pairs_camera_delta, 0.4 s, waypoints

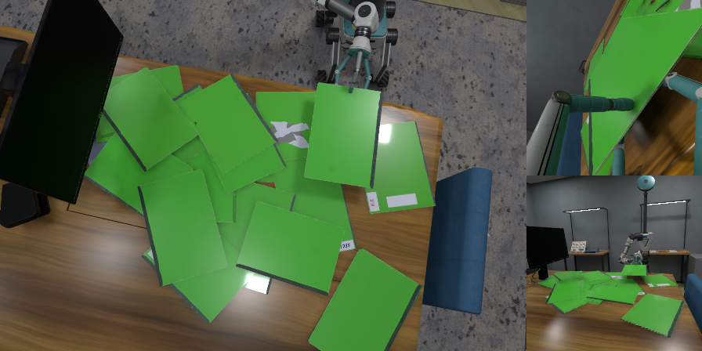R 319 -301 1421, -20 98 -3, 4 4 100, 63, tips 0 22 183, 34 30 200, -35 30 200. Base. Camera 1418, 1 -25 -97

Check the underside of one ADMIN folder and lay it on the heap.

position x=+3 y=-1 z=-1 rotation rx=-0.3 ry=-0.3 rz=+0.1 grip=-1 thumb thumb_x=+0 thumb_y=+12 thumb_z=-8 index index_x=+0 index_y=-10 index_z=+0 middle middle_x=+1 middle_y=-10 middle_z=+0 | base forward=-35 left=-32 turn_left=+0.0
